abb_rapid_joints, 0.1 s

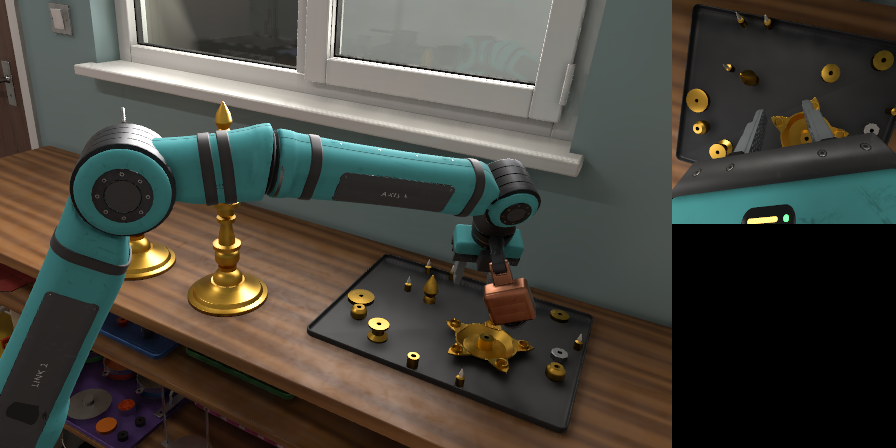R joints 68 20 79 24 75 103, 447 -738 111, 40 3 -91, 7 -100 -1, 50. Base. Camera -474 -572 622, 90 9 -42, 13 -99 6
MoveAbsJ [68.4,20.4,78.7,23.8,74.7,102.6], vmax, fine, tool0;
g_MoveTo 50.3;
Set_base [0.0,0.0,0.0];

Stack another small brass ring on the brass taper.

MoveAbsJ [68.6,28.1,68.1,23.6,77.2,103.4], vmax, fine, tool0;
Set_base [0.0,0.1,0.0];
